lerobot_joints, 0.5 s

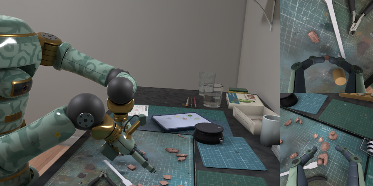R joints 53 19 -27 89 49 -76 76, 553 -62 811, 50 50 -70, 71 -71 0, 33, tips 0 -22 96, 0 22 97. L joints 75 23 -72 93 68 -95 100, 439 24 759, 3 -6 -100, -82 -58 1, 6, tips 0 9 84, 0 -8 84. Torso joints 238. Camera 746 -514 1081, -42 88 -24, 90 43 2
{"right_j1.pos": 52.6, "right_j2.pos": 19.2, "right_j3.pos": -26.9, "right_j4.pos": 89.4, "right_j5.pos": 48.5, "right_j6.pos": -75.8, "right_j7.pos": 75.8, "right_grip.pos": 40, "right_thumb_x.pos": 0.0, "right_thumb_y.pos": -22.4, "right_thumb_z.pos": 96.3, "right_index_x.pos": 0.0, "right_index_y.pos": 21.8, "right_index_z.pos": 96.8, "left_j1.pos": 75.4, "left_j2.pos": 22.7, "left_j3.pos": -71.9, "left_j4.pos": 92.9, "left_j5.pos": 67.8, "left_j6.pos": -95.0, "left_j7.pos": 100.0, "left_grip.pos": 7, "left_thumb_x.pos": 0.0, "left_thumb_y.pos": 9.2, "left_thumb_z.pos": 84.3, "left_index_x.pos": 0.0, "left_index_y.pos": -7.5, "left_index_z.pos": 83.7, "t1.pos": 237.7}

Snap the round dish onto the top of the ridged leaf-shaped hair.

{"right_j1.pos": 52.4, "right_j2.pos": 16.9, "right_j3.pos": -28.4, "right_j4.pos": 96.7, "right_j5.pos": 42.2, "right_j6.pos": -79.2, "right_j7.pos": 85.7, "right_grip.pos": 40, "right_thumb_x.pos": 0.0, "right_thumb_y.pos": -22.1, "right_thumb_z.pos": 96.2, "right_index_x.pos": 0.0, "right_index_y.pos": 21.7, "right_index_z.pos": 96.8, "left_j1.pos": 78.6, "left_j2.pos": 26.9, "left_j3.pos": -69.8, "left_j4.pos": 77.2, "left_j5.pos": 70.7, "left_j6.pos": -92.0, "left_j7.pos": 73.3, "left_grip.pos": 0, "left_thumb_x.pos": 0.0, "left_thumb_y.pos": 7.3, "left_thumb_z.pos": 83.3, "left_index_x.pos": 0.0, "left_index_y.pos": -5.0, "left_index_z.pos": 82.5, "t1.pos": 237.7}
